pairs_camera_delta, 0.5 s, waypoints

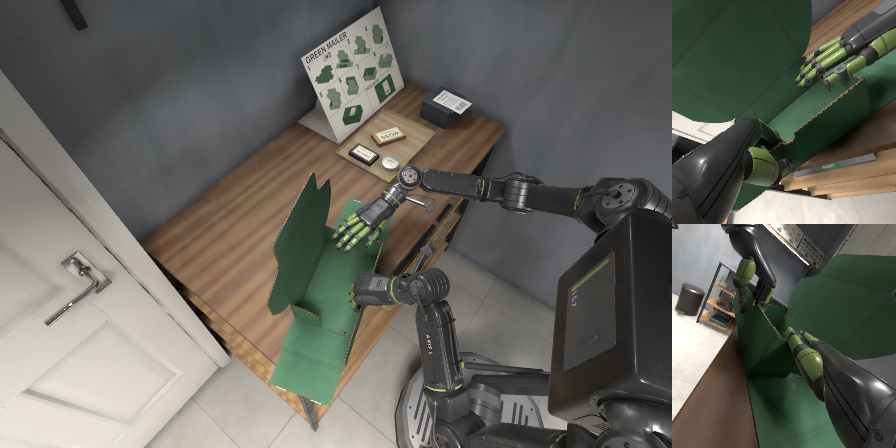R 82 60 1060, -28 80 52, -70 20 -68, 28, tips 56 105 72, 27 143 97, 4 153 102, -23 145 93, -40 114 94. L 77 184 930, -8 56 82, 92 36 -16, 0, tips 15 -44 122, 20 -55 124, 4 -55 124, -13 -54 122, -28 -55 109. Base. Camera 1770, 0 -58 -82

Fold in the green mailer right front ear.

R: position x=+2 y=+5 z=+14 rotation rx=+1.0 ry=+1.3 rz=-1.5 grip=+4 thumb thumb_x=+3 thumb_y=-4 thumb_z=+5 index index_x=+0 index_y=+0 index_z=+0 middle middle_x=+0 middle_y=+0 middle_z=+0 ring ring_x=+2 ring_y=-2 ring_z=+5 little little_x=+0 little_y=+9 little_z=-9 | L: position x=+3 y=+7 z=+14 rotation rx=-1.1 ry=+0.0 rz=-1.6 thumb thumb_x=+6 thumb_y=-35 thumb_z=-22 index index_x=+0 index_y=+20 index_z=-9 middle middle_x=+1 middle_y=+9 middle_z=-4 ring ring_x=+1 ring_y=+7 ring_z=-3 little little_x=+1 little_y=+2 little_z=-1 | base forward=-1 left=+9 turn_left=-0.6
